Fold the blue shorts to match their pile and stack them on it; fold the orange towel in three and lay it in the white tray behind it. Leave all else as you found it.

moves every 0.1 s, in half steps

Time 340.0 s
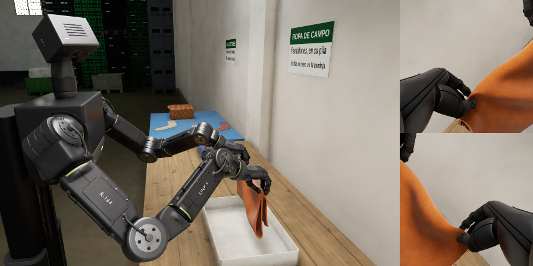C516 R550606455534593514586463534003t515533604i519549606m502548606r489541603l477542592e470601387 L543606504537593499407537503001t517466604i518451606m501454605r489460602l477459592e444601542

hold
hold
hold
hold
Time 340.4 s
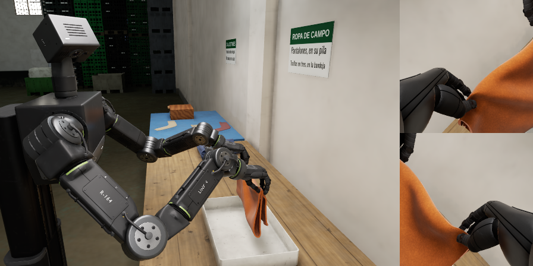C516 R550606455534593514586463534003t515533604i519549606m502548606r489541603l477542592e469601387 L543606505537593499407537503001t517466604i518451606m501454605r489460602l477459592e444601542

hold
hold
hold
hold
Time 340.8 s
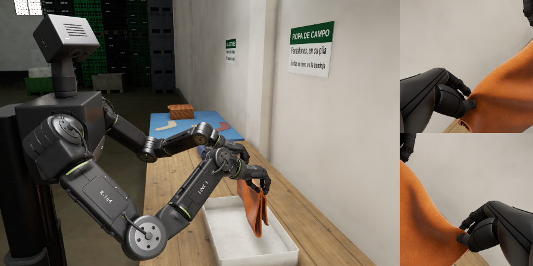C516 R550606455534593514586463534003t515533604i519549606m502548606r489541603l477542592e469601387 L543606505537593499407537503001t517466604i518451606m501454605r489460602l477459592e444601542

hold
hold
hold
hold
hold
